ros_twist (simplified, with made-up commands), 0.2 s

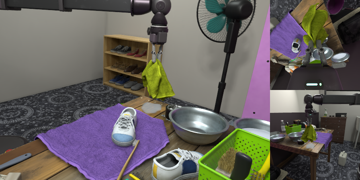R 956 -220 206, 0 0 -100, 97 25 0, 7. Camera 802 -1044 368, 9 94 -33, 100 -7 6

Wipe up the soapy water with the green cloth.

twist: {linear: {x: 0.000, y: 0.000, z: 0.000}, angular: {x: 0.00, y: 0.00, z: 0.00}}
gripper: {position: 0.007}
